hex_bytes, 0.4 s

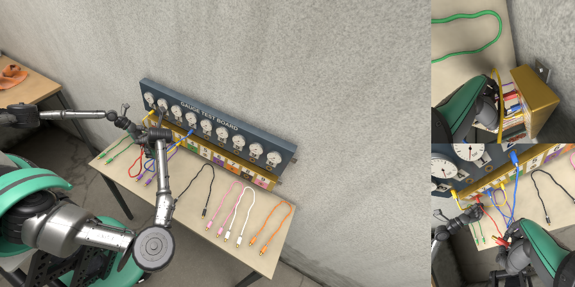R -245 699 542, -86 46 22, 51 81 29, 3, tips 19 35 106, 18 60 107, 6 45 62, -10 43 56, -22 42 50. L -247 877 751, 99 4 -15, 4 -100 0, 0, tips 15 -42 103, 18 -59 106, 7 -45 63, -10 -44 55, -22 -42 51. Base. Camera 967, 7 77 63, 100 -8 0

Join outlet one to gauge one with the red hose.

83083A7FF8057FA80FFFF80080080080080080080080080080080080080080080080181D800800800800FEF800800800800800800800800800800800800800800800800800800
